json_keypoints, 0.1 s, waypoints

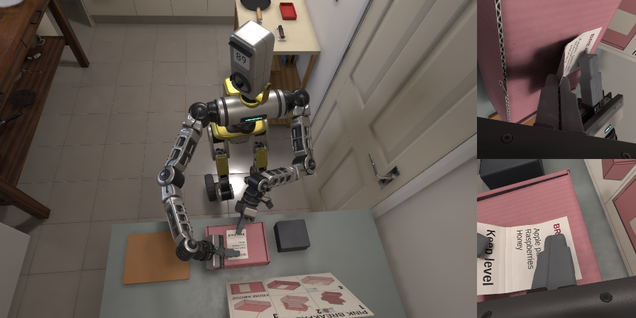R 611 -192 945, 14 80 -58, 98 -18 0, 0. L 534 -164 961, 61 -47 -64, 69 -10 72, 0. Base. Camera 802 -301 2018, -47 17 -86, 24 97 6
{"right": {"points": [593.7, -288.2, 1014.9, 601.2, -190.1, 945.4, 620.9, -193.6, 945.5]}, "left": {"points": [460.9, -107.7, 1038.1, 540.6, -165.0, 968.3, 526.7, -163.0, 953.7]}, "base": [0.0, 0.0, 0.000]}

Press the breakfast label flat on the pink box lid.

{"right": {"points": [593.9, -288.1, 1012.0, 600.9, -190.5, 941.7, 620.9, -194.1, 941.7]}, "left": {"points": [459.7, -108.9, 1038.7, 544.0, -165.1, 972.6, 523.4, -162.1, 950.7]}, "base": [-0.3, 0.0, 0.000]}
